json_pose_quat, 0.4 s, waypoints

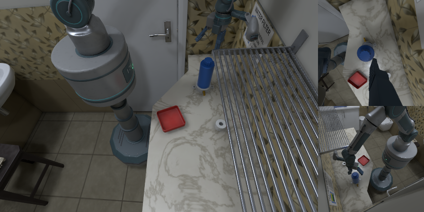R 589 74 294, 0 0 -100, 81 -59 0, 90. Camera 436 -597 798, -14 55 -83, 99 10 -10
{"arm": {"position": [0.589, 0.074, 0.294], "rotation": [0.001, -0.891, -0.454, -0.001], "gripper": 0.090}}

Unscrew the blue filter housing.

{"arm": {"position": [0.588, 0.074, 0.288]}}
